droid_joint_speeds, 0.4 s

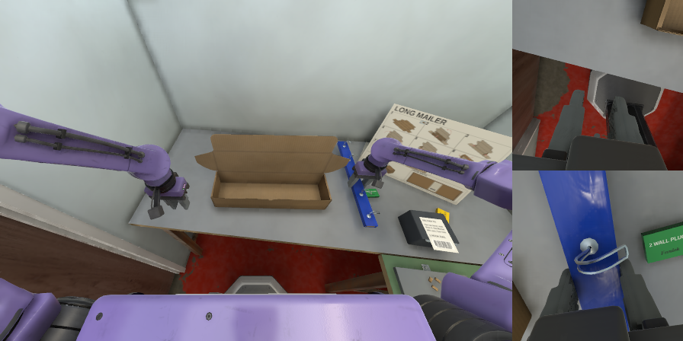R joints 114 60 38 86 -54 -71 40, 519 -430 71, 0 0 -100, -7 -100 0, 44. L joints 164 12 4 134 -13 -38 28, 371 243 182, 0 0 -100, -3 -100 0, 28. Torso joints 778. Base. Head 0 53. Camera 125 0 686, 60 0 -80, 0 -100 0

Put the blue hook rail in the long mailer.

[0.00, 0.01, 0.01, 0.01, -0.01, -0.01, 0.01, 0.68, 0.01, 0.00, 0.00, 0.01, 0.00, 0.00, 0.00, 0.70, 0.000, 0.000, 0.000, 0.000, 0.00, 0.00]
